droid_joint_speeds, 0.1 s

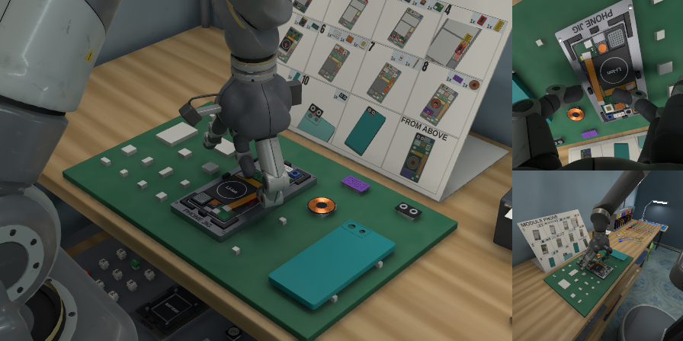R joints -5 33 22 114 -32 43 -42, 511 197 47, 0 0 -100, 33 95 0, 42, tips 0 -34 159, 30 123 159, 0 32 160, -30 122 159. Torso joints 776. Base. Camera -72 -533 692, 52 65 -55, 77 -63 -2

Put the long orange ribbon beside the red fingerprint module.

[-0.26, 0.02, -0.26, -0.10, 0.15, 0.05, 0.85, 0.71, 0.000, 0.009, -0.015, 0.000, 0.000, 0.000, 0.000, 0.000, 0.000, 0.000, 0.000, 0.000, 0.000, 0.000, 0.000, 0.00]
